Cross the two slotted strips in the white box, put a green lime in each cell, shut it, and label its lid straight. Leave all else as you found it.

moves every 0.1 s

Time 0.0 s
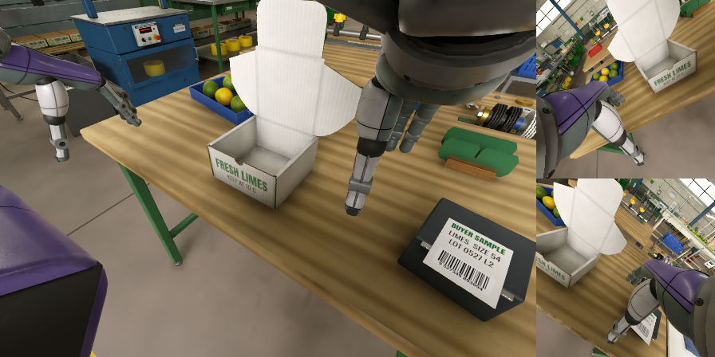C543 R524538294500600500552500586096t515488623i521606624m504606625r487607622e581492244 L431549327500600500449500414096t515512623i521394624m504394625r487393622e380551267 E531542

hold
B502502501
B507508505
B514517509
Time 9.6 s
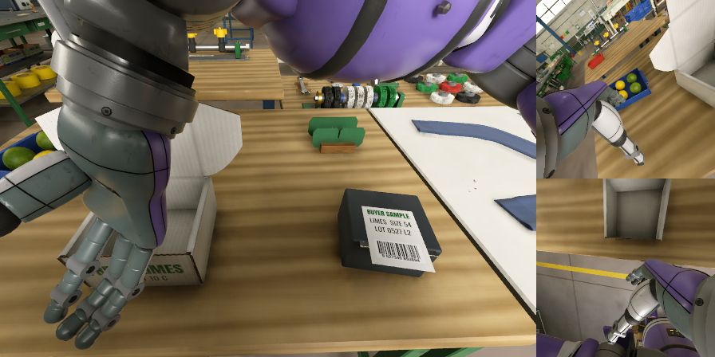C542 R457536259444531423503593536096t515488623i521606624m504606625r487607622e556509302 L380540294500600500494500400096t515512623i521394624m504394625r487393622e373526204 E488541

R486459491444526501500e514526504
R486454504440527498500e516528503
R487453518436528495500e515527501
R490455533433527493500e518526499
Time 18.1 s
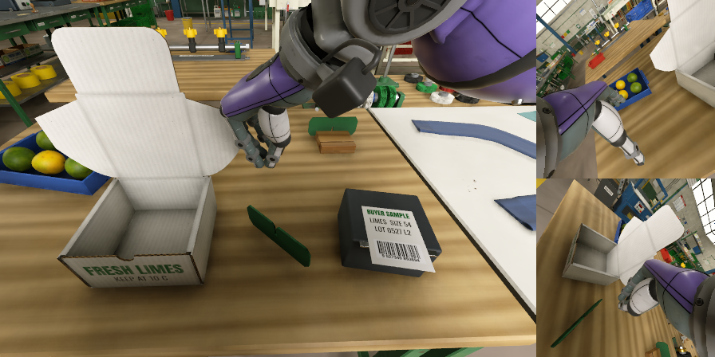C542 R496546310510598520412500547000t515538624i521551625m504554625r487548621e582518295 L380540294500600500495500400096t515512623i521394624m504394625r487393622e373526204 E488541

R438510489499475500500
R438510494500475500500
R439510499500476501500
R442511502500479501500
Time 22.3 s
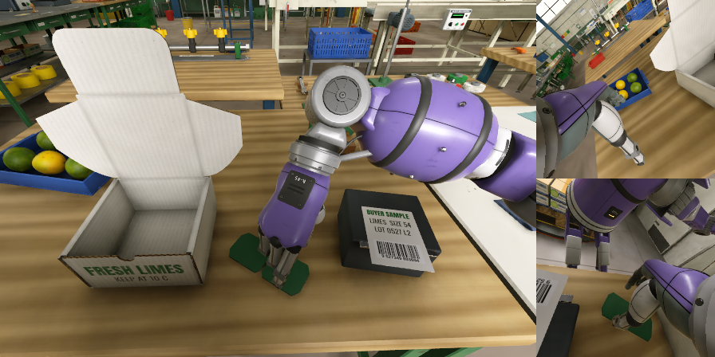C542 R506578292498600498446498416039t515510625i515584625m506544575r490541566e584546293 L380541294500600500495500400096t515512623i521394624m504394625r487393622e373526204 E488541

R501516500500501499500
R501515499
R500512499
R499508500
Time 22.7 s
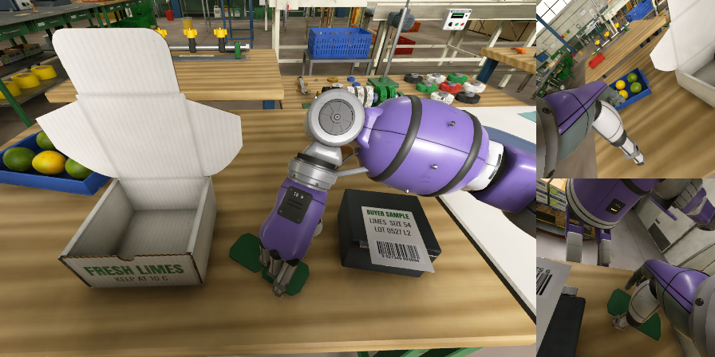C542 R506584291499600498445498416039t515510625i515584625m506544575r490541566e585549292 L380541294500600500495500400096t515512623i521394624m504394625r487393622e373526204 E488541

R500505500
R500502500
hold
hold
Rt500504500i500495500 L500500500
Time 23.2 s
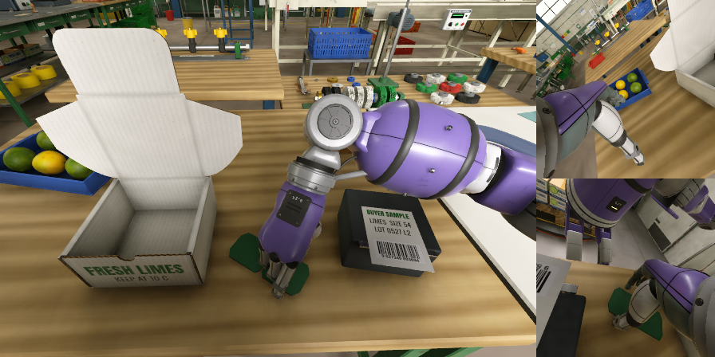C542 R506585291500600499445499416039t515509624i515584625m506544575r490541566e585550292 L380541294500600500495500400096t515512623i521394624m504394625r487393622e373527204 E488541

hold
Rt500504500i500495500
Rt500504500i500495500
Rt500504500i500495500
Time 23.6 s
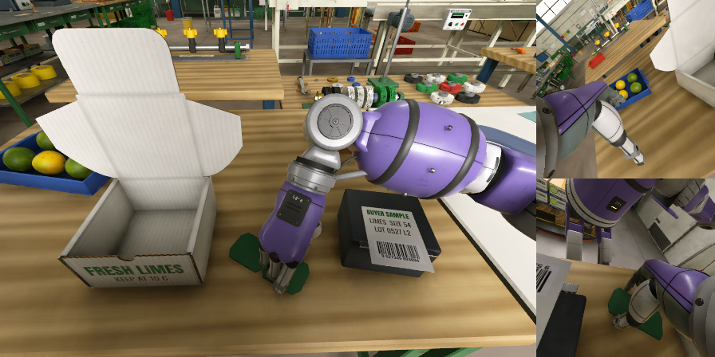C542 R506585292500600499445499416035t515510624i515578626m506544575r490541566e585550292 L380541294500600500495500400096t515512623i521394624m504394625r487393622e373526204 E488541

Rt500504500i500495500
R500500500t500505500i500495500
Ri500499500
R500501500t500503500i500497500m500500499r500500499
Rt500508499i500491498m500500497r500500497
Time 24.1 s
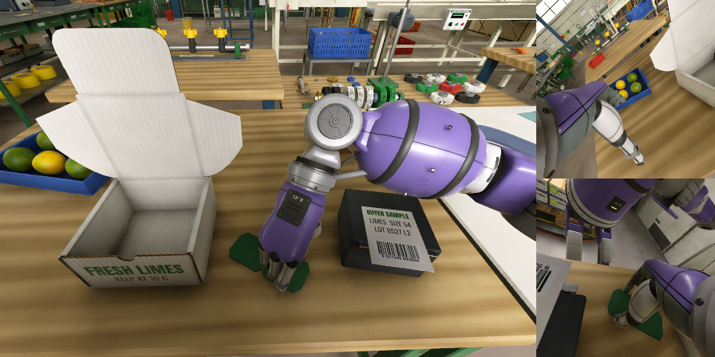C542 R506585292499600499445498416031t515513624i515574626m506544574r490541566e585550292 L380541294500600500495500400096t515512623i521394624m504394625r487393622e373526204 E488541

hold
Rt501508499m500500497r500500497
Rm500500497r500500497
Rm500500497r500500497
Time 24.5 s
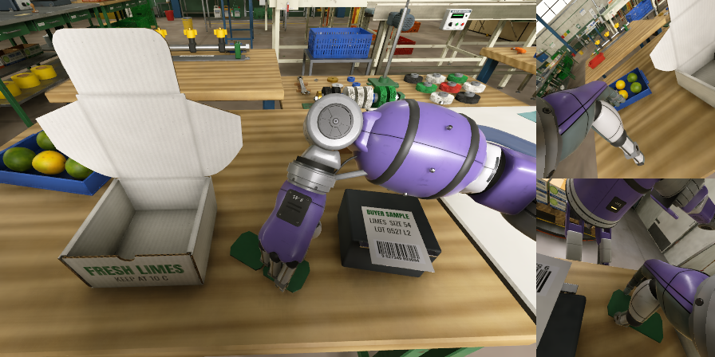C542 R506585292499600498445498416025t515516624i515570625m506544570r490541562e585550292 L380541294500600500495500400096t515512623i521394624m504394625r487393622e373526204 E488541

Rm500500497r500500497
Rm500500497r500500497
hold
R500499500m500500497r500501498
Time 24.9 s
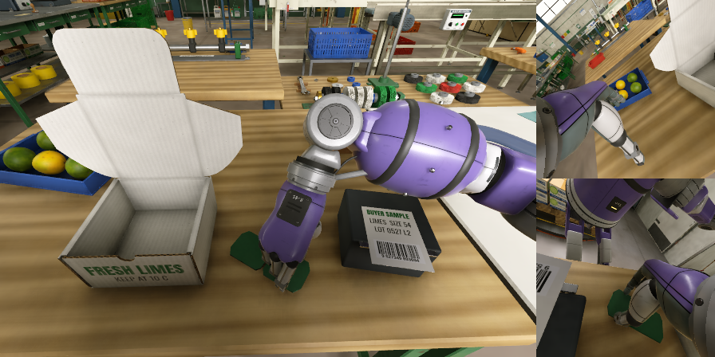C542 R506585291499600498445498416025t515516624i515570625m506544566r490541559e585550292 L380541294500600500495500400096t515512623i521394624m504394625r487393622e373526204 E488541

R500496500
R500493500
R501492500
R500488500
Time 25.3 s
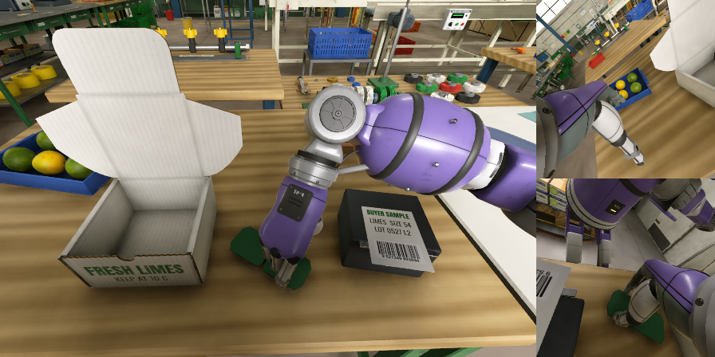C542 R506582291499600498445498416025t516516624i515570625m506544565r490542558e585549292 L380541294500600500495500400096t515512623i521394624m504394625r487393622e373526204 E488541

R500482500
R500476500
R500473500
R500471500
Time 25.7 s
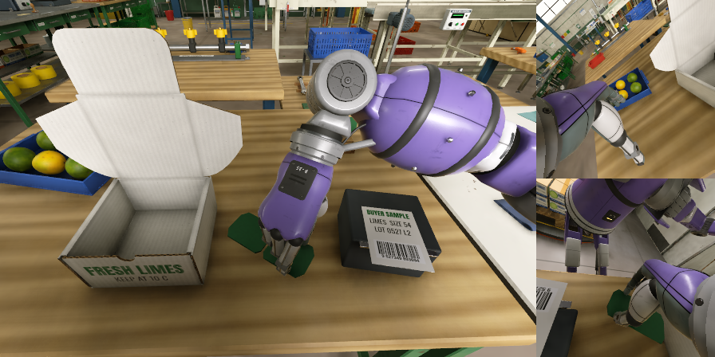C542 R506572291499600498445498416025t516516624i515570625m506544565r490542558e584545294 L380541294500600500495500400096t515512623i521394624m504394625r487393622e373526204 E488541

R500470500
R500469500e496483505
R500469500e496482505
R500472500
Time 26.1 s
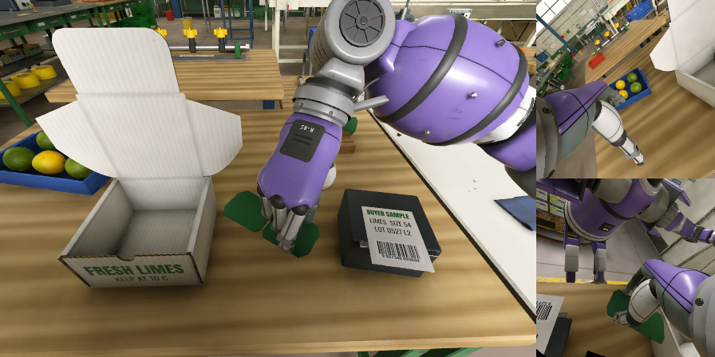C542 R506559291499600499445498416025t516516624i515570625m506544565r490542558e582538296 L380540294500600500495500400096t515512623i521394624m504394625r487393622e373526204 E488541

R500475500
R500483500
R500492500
hold
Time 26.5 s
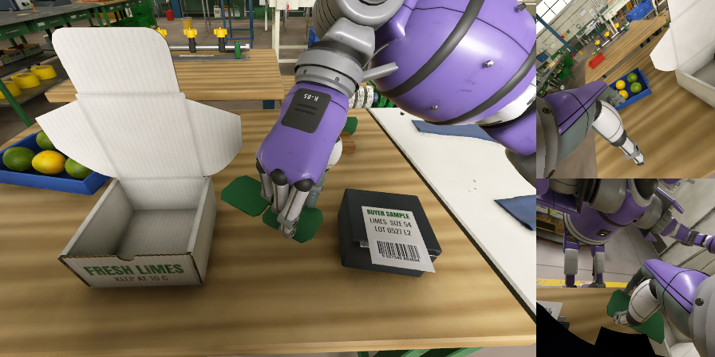C542 R506553291499600498445498416025t516516624i515570625m506544565r490542558e581535297 L380540294500600500495500400096t515512623i521394624m504394625r487393622e373526204 E488541

hold
R499492501498502503500 L512496500503505499500t500498501i500502501m500503500r500503500
R497483502496505506500 L525491500507510498500t500492501i500508501m500508500r500509500
R497476503495508509500 L540486501512515497500t500489501i500511501m500512500r500512500
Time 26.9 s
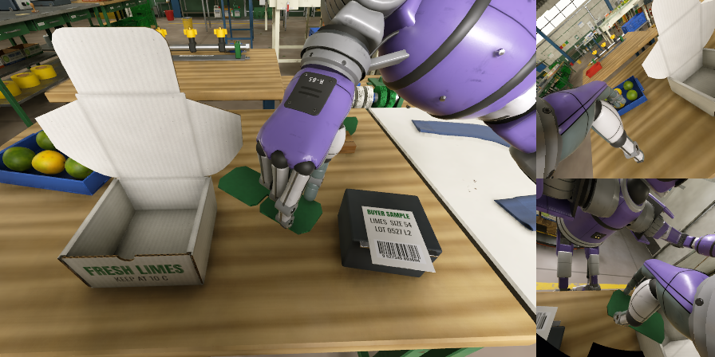C542 R505548292493600495442492419025t516516624i515570625m506544565r490542558e581535297 L387538294502600507485507401092t515507624i521400626m504399625r487399622e373526203 E488541

R496473504494509511500 L551483501515518495500t500488500i500513500m500512500r500512500
R495471504493510512500e509496495 L558481501516521495500t500488500i500511500m500512500r500512500
R494470505492512514500e512497493 L562479502517523495500t500488500i500512500m500512500r500512500
R494471505492512514500e512500493 L563478502518524494500t500486500i500512500m500512500r500512500
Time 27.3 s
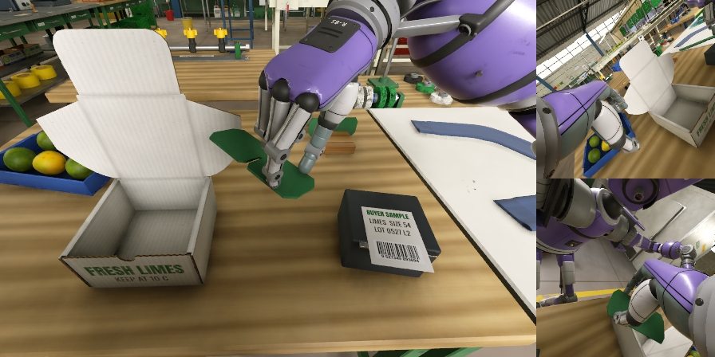C542 R502536294474596487433472431025t516516624i515570625m506544565r490542558e585534295 L412530295514595528457531415062t515492624i521416626m504415625r488415622e374526200 E488541

R494475505491512514500e511505493 L563479502518523494500t500487500i500511500m500512500r500512500
R494480504492511514500e512506492 L561480503517523494500t500489500i500512500m500512500r500512500
R495484504492511513500 L562479503517524494500t500491500i500512500m500512500r500512500
R495487504493511513500 L562479503518524494500t500491500i500505500m500505500r500505500
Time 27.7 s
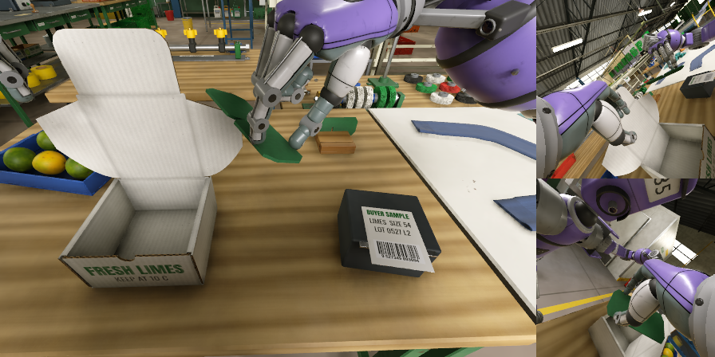C542 R499527295453587483430452447025t516516624i515570625m506544565r490542558e590536291 L439520297533584543436553444033t515478624i521430626m504430625r488430622e373526206 E488541

R495490503493511512500 L562480503518523494500t500498500i500505500m500505500r500505500
R495493502494510511500 L560481504517522494500t500497500m500503500e504502542
R495495502494508510500 L559482505517522494500m500501500e507502546
R496497503495507510500 L557488508515520495500t501488497i500507498m500503499e511505551
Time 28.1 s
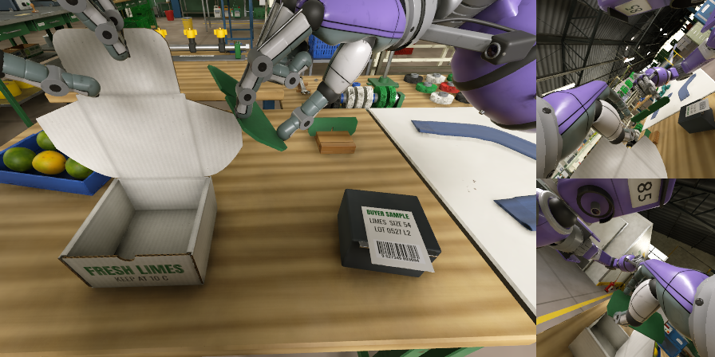C542 R497524296440578483432439460025t516516624i515570625m506544565r490542558e595540287 L462513298551571548429567477027t515475624i521433626m504432625r488433622e375527223 E488541

R497498502496506508500 L551497511512515496500t500499500i500501500m500501500e514509549
R498499501497504504500 L538507512507509498500t500494499i500504499m500503499
L526512511504504499500t499504501i500497501m500500501
R500501500 L512509507
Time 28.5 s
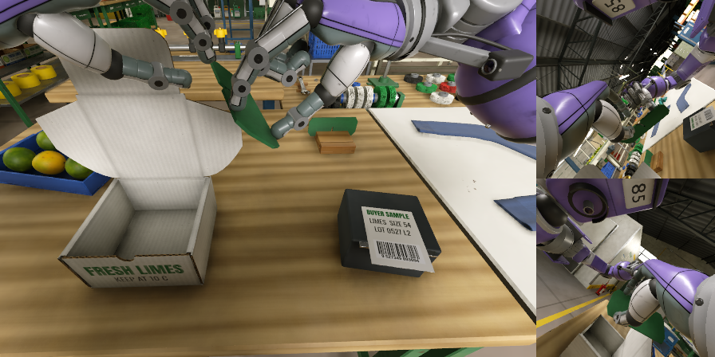C542 R495523297433573483434432466025t516516624i515570625m506544565r490542558e597542285 L480515303561563547429571496020t515470624i521436625m504434625r488433622e380531240 E488541

L503503503
R500500500
hold
L500501500t500498501i500503500m500504500r500503500
L504505504499501500500t500496501i500505500m500506500r500505500
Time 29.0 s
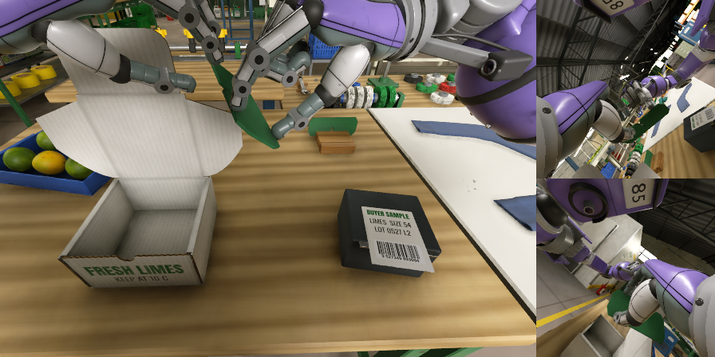C542 R496523297433573483434432466025t516516624i515570625m506544565r490542558e597542285 L481515304561563548429571496023t515473624i521435626m504434626r488433622e381531240 E488541

L508509507t500495500i500506500m500506499r500505500
L510511509t500494500i500506500m500506500r500505500
L510511508t500494500i500506500m500506500r500505500
L510510507t500495500i500506500m500505500r500505500
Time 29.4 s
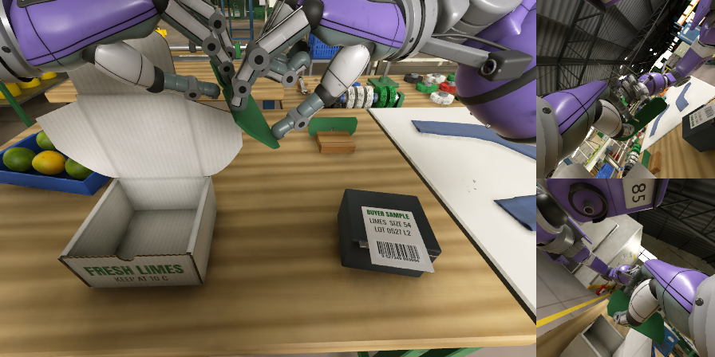C542 R496523297433573483434432466025t516516624i515570625m506544565r490542558e597542285 L485520307562564546429571496007t515465625i521443626m504443626r488441622e383533245 E488541

L509510507t500494500i500506500m500506500r500505500
Lt500494500i500506500m500506500r500505500
L502502502t500494500r500505500
Rm500501500r500501499 L500500500t500496498i500504498m500501499r500508500
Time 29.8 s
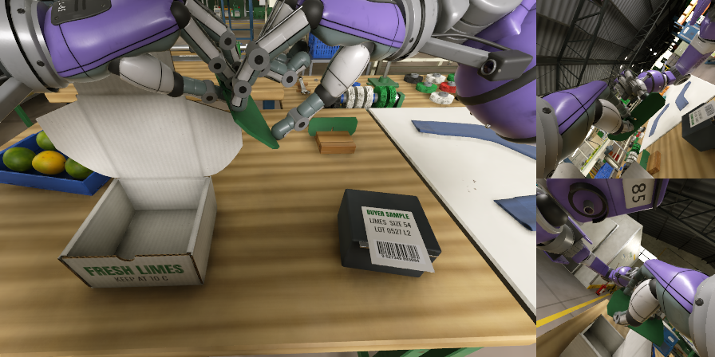C542 R496523297433573483434432466025t516516624i515569625m506544565r490542558e597542285 L487521309562564546429571496000t515462626i521447627m504448627r487446622e384533247 E488541

Rt499506500 Lt501491496i499506497m500501498
Li499505497
Lt501489497i499507498m500503499
Lt501490497
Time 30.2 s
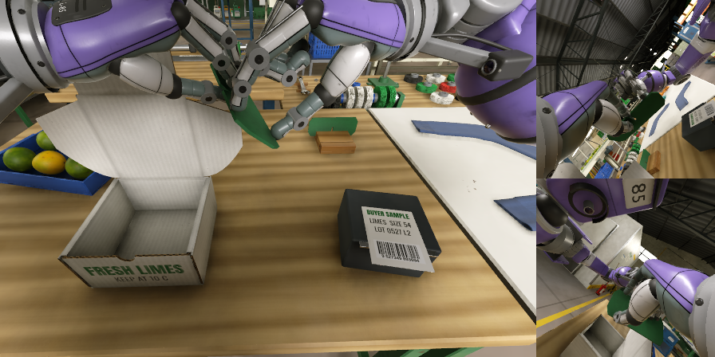C542 R496523297433573483434432466025t516517625i515570625m506545565r490543557e597542285 L487522309561564546429571496000t515462625i521447626m504448625r487451623e384533247 E488541

L500500500
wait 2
Rt500504499i501497500r500500501
Rt500501500i501503501m500499504r500499504
Rt499496500i500510501m500498508r500499505
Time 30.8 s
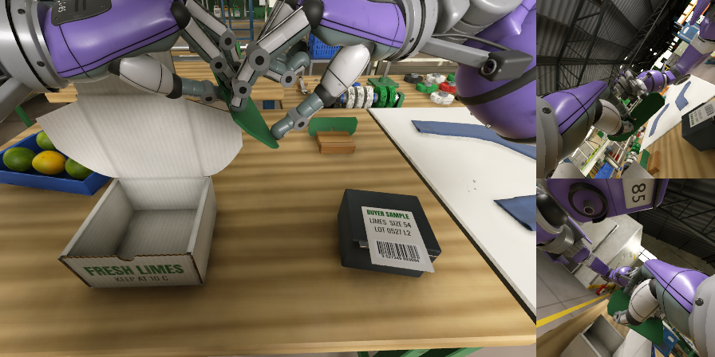C542 R496523297433573483434432466025t516517624i515570625m506544565r490542558e597542285 L487522309562564546429571496000t515462625i521448626m504449626r487451622e384533247 E488541

Rt499494500i500512500m500499508r500499505
Rm500500506r500499505 Li500506498r501503499
Rt500497500r500499505
Rr500499503
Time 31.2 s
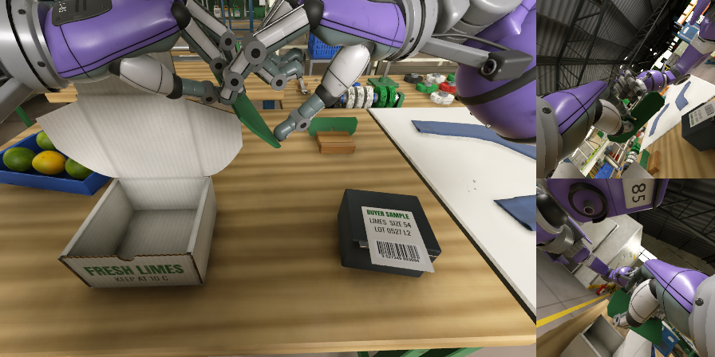C542 R496523297433573483434432466036t515511624i515582625m506543574r490541566e597542285 L487522309561564546429571496000t515462625i521447626m504449626r488452622e384533247 E488541

hold
R504496501
R511489502
R517482505500501500500
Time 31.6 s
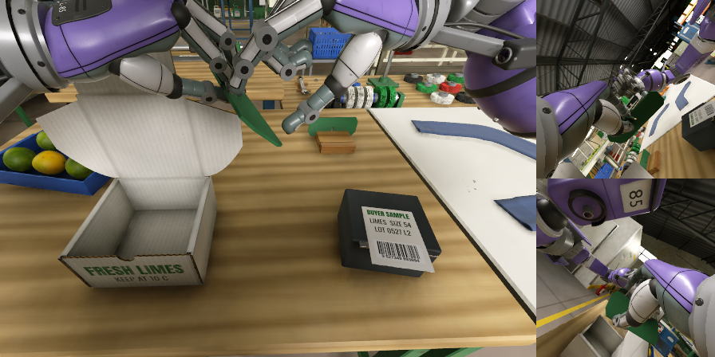C542 R498521297433573483434432466037t515511624i515582625m506543574r490540566e598541285 L487522309562564546429571496000t515462625i521447626m504449625r488452622e384533247 E488541

R522478509500502500500
R525485519498507497500e512487491
R526498533495516494500
R527509544492524491500 L496504497499501503500
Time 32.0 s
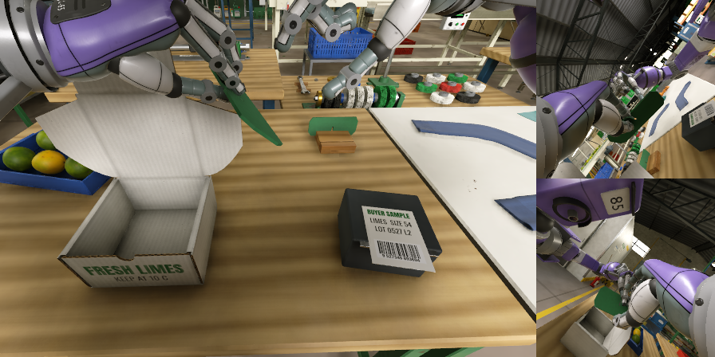C542 R509516308436576490426435481037t515511624i515582625m506543574r490540566e602536281 L487521309561564546429571496000t515462625i521447626m504449625r488452622e384533247 E488541

R525516551491528490500 L488510491497503508500
R523520553491529489500 L477519486495505515500e492495486
R521520552491529489500 L468527484493507522500e492490485
R523521554491530488500 L461533487491508526500t499490497m500501500
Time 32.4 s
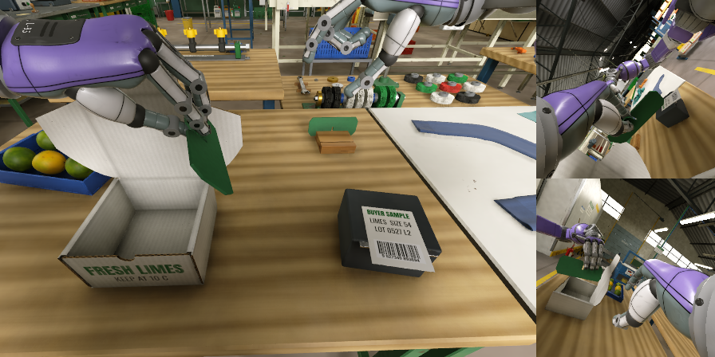C542 R520525331447585504418448523037t515511624i515582625m506543574r490540566e606533277 L475532303546581536414550498000t515462625i521447626m504449625r488452622e381532242 E488541

R522521553492529489500 L461534494491509527500
R521522553492529489500 L462535502491509527500
R521521554492529488500 L463534509491508527500
R522521555491530488500 L467530514492507524500
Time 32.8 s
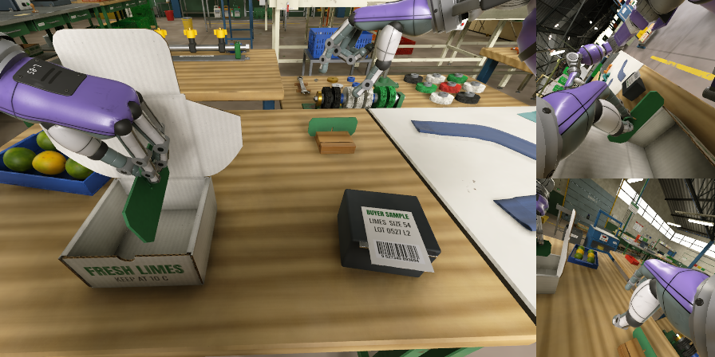C542 R529533350463592510426464556037t515511624i515582625m506543574r490540566e604530280 L460545303520595523402520504000t515462625i521447626m504449626r488452622e382529244 E488541

R521521555491530489500e481488519 L474524515494506519500e510493518
R520521555492529489500 L483515511496504512500e508493513
R520520554492529488500 L492506505
R520521554492529488500 L498502501500500502500
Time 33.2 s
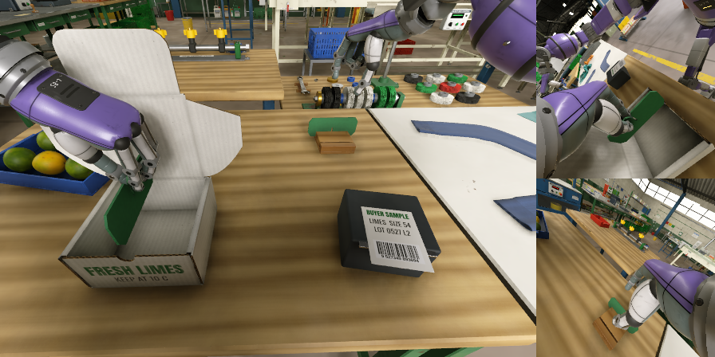C542 R539542373482598508453484587037t515511624i515582625m506543574r490540566e594526289 L452552307503599516400502510000t515462625i521447626m504449626r488452622e385527249 E488541

R519521553492528489500
R517518547493524490500
R512514535495518492500
R507508521498511494500
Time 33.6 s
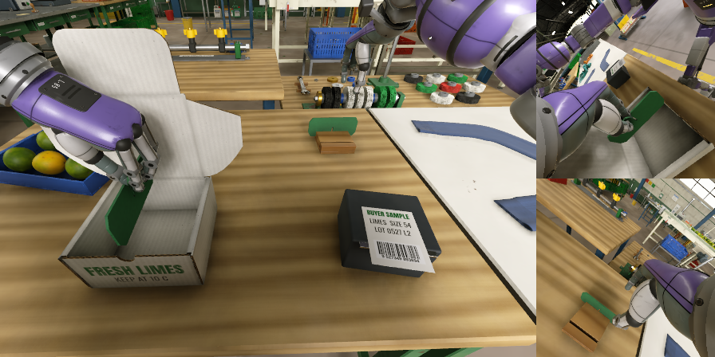C542 R547549392496600501484499599037t515511624i515582625m506543574r490540566e575521299 L452552307502599516400501509000t515462625i521447626m504449626r488452622e385527249 E488541

R502504509500505496500
hold
hold
R499500501500500500500
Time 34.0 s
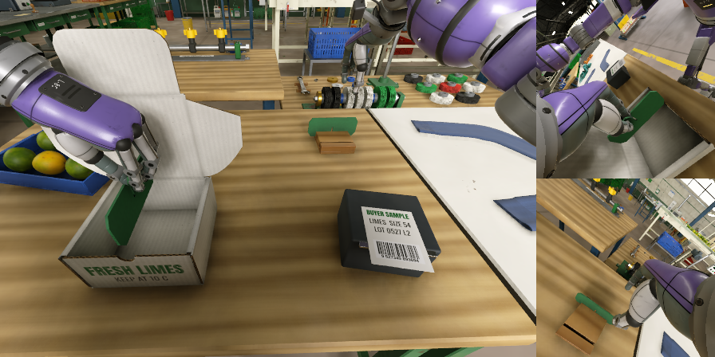C542 R548550394500600501488499599037t515511624i515582625m506543574r490540566e571521301 L452552307502599516400501509000t515462625i521447626m504449626r488452622e385527249 E488541

hold
R499500500
hold
L500501501t500491497r500501499
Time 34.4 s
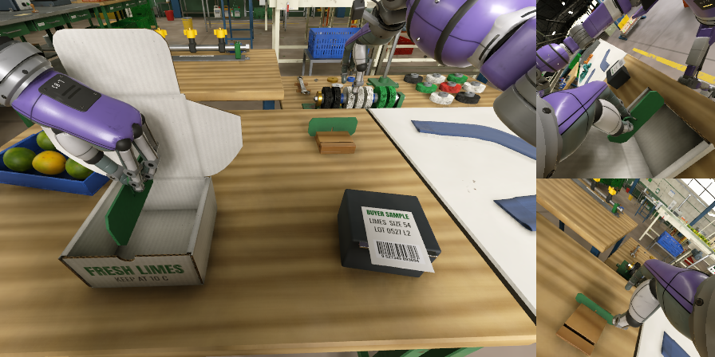C542 R548550394500600500489500599037t515511624i515582625m506543574r490540566e571521301 L452552307503599516400501509000t515462625i521447626m504449626r488452622e385527249 E488541

L499507507500503499500t500492498
L498514512499506498500t500493498i500505498
L499523509t500494498
L500530503r500501500
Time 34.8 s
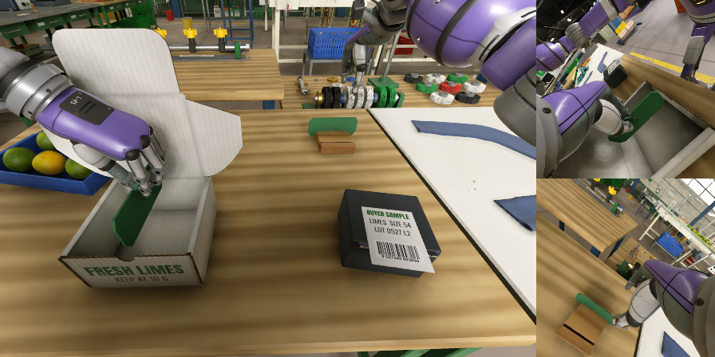C542 R548550394500600500489500599037t515511624i515582625m506543574r490540566e571521300 L451559310505599515401503515000t515463625i522448626m504449626r488452622e387530251 E488541

L500533500t500494499
L500533500i499504499e498512496
L499530500t500494499r500502499e498509496
L500525500
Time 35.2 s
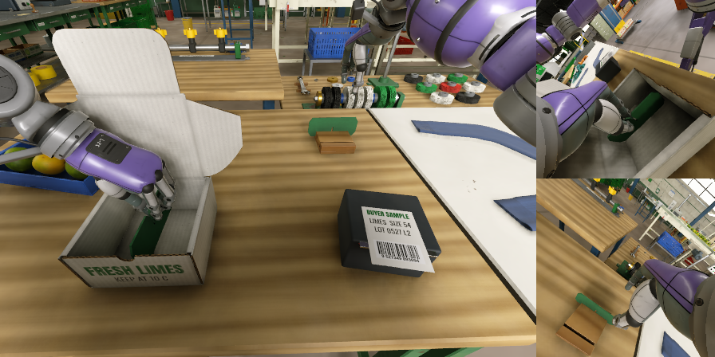C542 R548550394500600500488500599037t515511624i515582625m506543574r490540566e571521301 L451571310505599515401503514000t515463626i521447626m504449626r487452622e386536250 E488541

L500518500
L500513500
L500506500t500495498r500501500
hold
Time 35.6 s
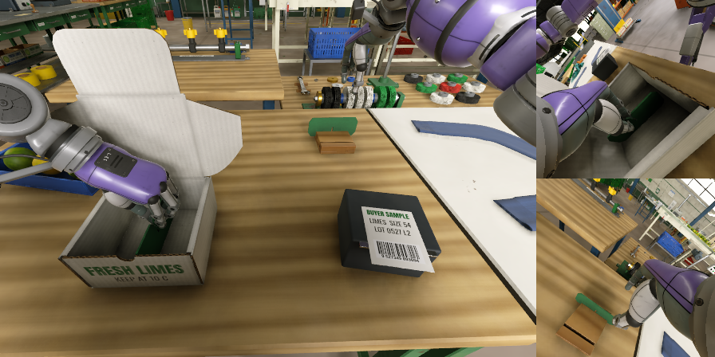C542 R548550394500600500488500599037t515511624i515582625m506543574r490540566e571521301 L451577310505599515401503514000t515463625i521448626m504449626r487452622e386538249 E488541

R500500500
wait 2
L501501500
L502501500
L502501500
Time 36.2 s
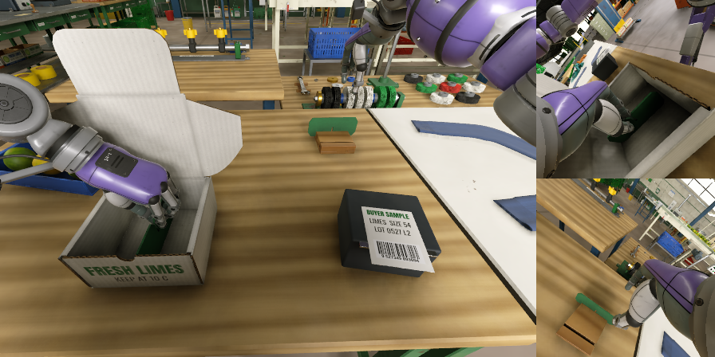C542 R548550394500600500488500599037t515511624i515582625m506543574r490540566e571521301 L452577310505599515401503514000t515463625i521448626m504449626r487452622e386538249 E488541

hold
L501501500
hold
Lt500496499i500502499
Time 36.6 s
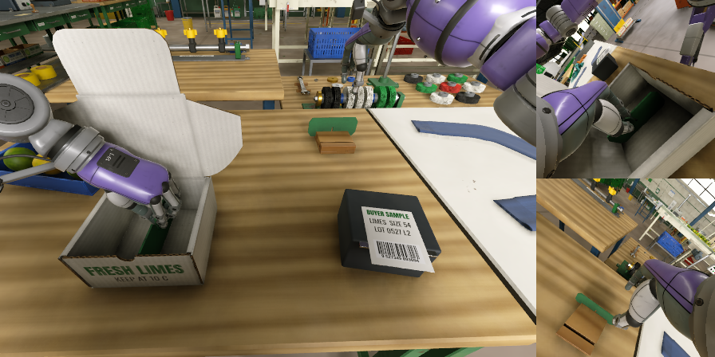C542 R548550394500600500488500599037t515511624i515582625m506543574r490540566e571521301 L452577310505599515401503514000t515463625i521448626m504449626r487452622e386538250 E488541

Lt500499500i500501500
Lt500501500i500499500m500499500r500499500
Lt500501500i500499500m500498500r500498500
Lt500502500i500498500m500497500r500497500
Lt500502500i500497500m500497500r500497500
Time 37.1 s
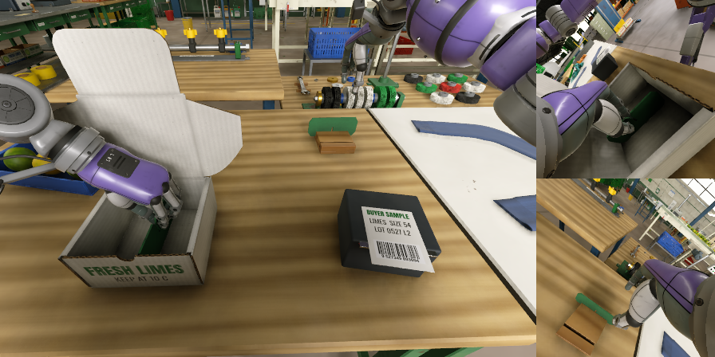C542 R548550394500600500488500599037t515511624i515582625m506543574r490540566e571521301 L452577310505599515401503514003t515465625i521446626m504448626r487451622e386538250 E488541

Lt500505500i500493500m500493500r500493500
Li500492500m500492500r501492500
Lt500502499r501492499
Lt500499499i500497499r500493499
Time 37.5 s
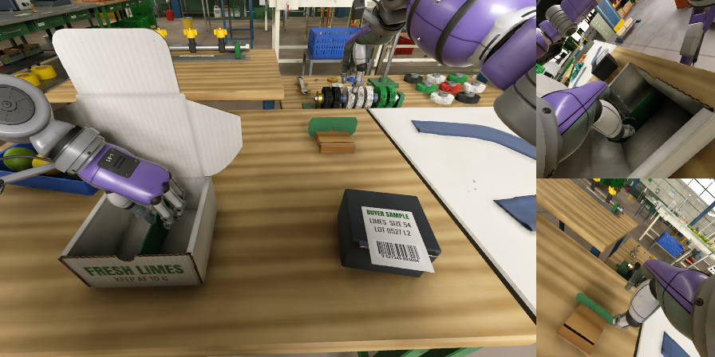C542 R548550394500600500488500599037t515511624i515582625m506543574r490540566e571521301 L452577310505599515401503514014t515469625i521440626m504441626r487444622e386538250 E488541

Li500500499
hold
hold
hold
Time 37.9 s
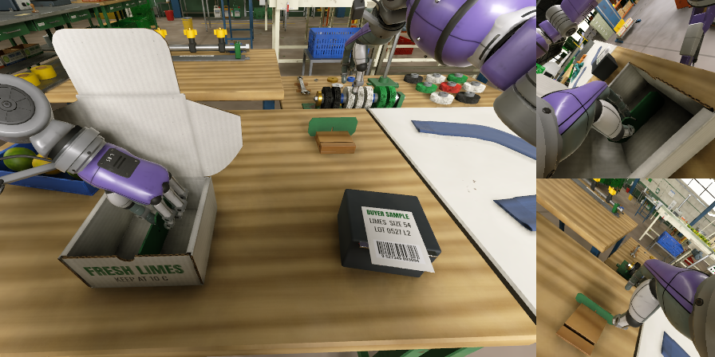C542 R548550394500600500488500599037t515511624i515582625m506543574r490540566e571521301 L452577310505599515401503514014t515468624i521439625m504439626r487438621e386538250 E488541

hold
hold
hold
hold
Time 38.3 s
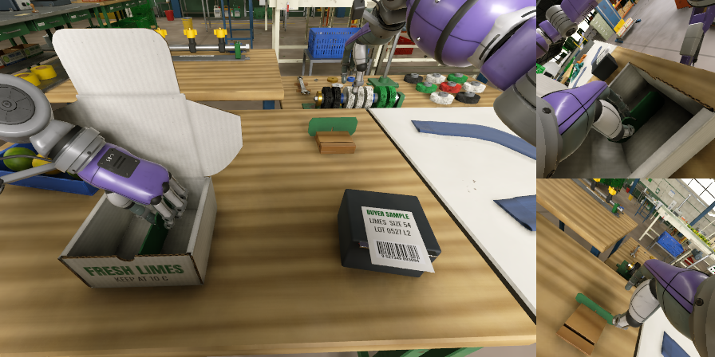C542 R548550394500600500488500599037t515511624i515582625m506543574r490540566e571521301 L452577310505599515401503514014t515468624i521439625m504439626r487438621e386538250 E488541

hold
hold
hold
hold
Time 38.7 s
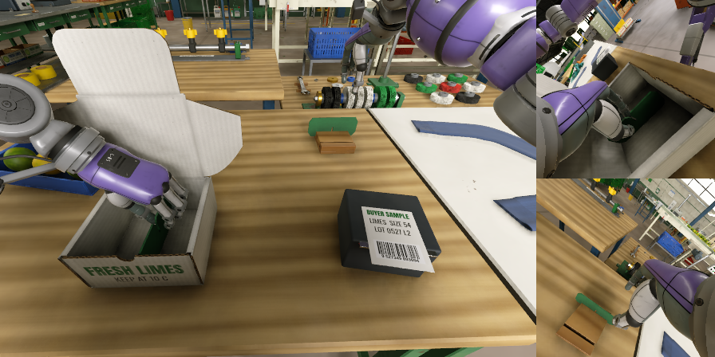C542 R548550394500600500488500599037t515511624i515582625m506543574r490540566e571521301 L452577310505599515401503514014t515468624i521439625m504439626r487438621e386538250 E488541

hold
Rt500498500i500504501m500500504r500500501
Rt500491501i502511502m499503521r499498513
Rt500483500i504517500m498525542r498507537
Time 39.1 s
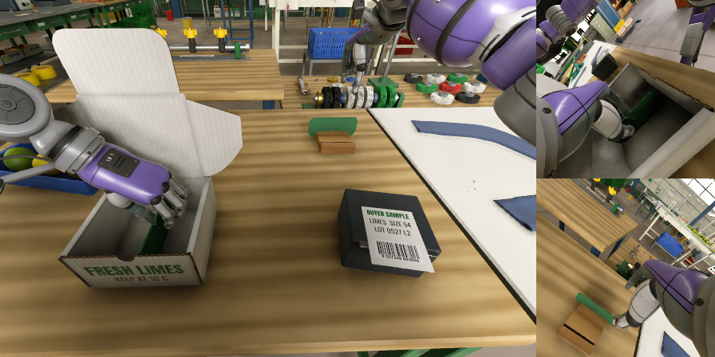C542 R548550394500600500488500599042t515508625i516587626m506543581r490539569e571521301 L452577310505599515401503514014t515468624i521439625m504439626r487438621e386538250 E488541

Rt500480499i505516499m498549544r497544553
Ri504513497m499558528r498561542
Rt500493498i502507498m500534510r498553518
Ri501503499m500519500r501530500
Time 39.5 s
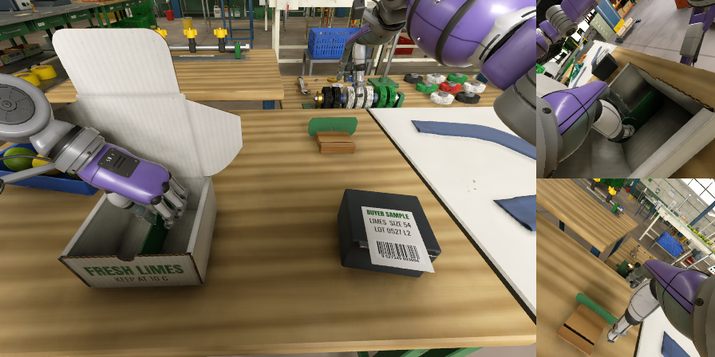C542 R548550394500600500488500599096t515489623i521605624m504599626r487593624e571521301 L452577310505599515401503514014t515468624i521439625m504439626r487438621e386538250 E488541

Rr500513498
Rt500499500m500506499
hold
hold
